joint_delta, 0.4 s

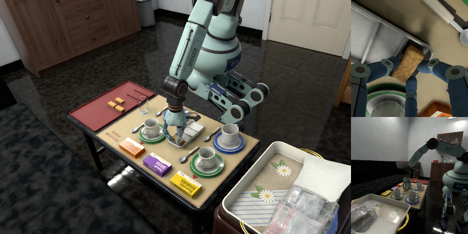R joints 73 63 79 23 31 -2, 129 -592 465, 0 -9 -100, 2 -100 9, 27, tips 0 -25 147, 15 13 145, -15 12 145. Torso joints 23. Base. Camera 741 -1175 1240, -57 55 -62, 74 67 -8

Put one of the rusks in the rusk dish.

R501501501504497495486t500502499i499498500m501499500 B500500500
